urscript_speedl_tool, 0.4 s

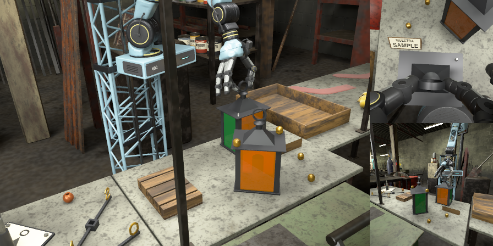R 196 439 1255, 19 93 -32, -87 1 -50, 36, tips 0 -31 176, 30 95 176, 0 28 178, -30 95 177. Base. Camera 1486, -3 42 90, 100 6 0

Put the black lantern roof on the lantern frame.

speedl(in_tool([-0.003, 0.001, 0.009, 0.00, 0.00, 0.00]), a=5)
rq_move(192)
set_thumb([0.000, -0.062, 0.020])
set_index([0.000, 0.000, 0.000])
set_middle([0.000, 0.093, 0.038])
set_ring([0.000, 0.000, 0.000])
set_base([0.000, 0.000, 0.000])
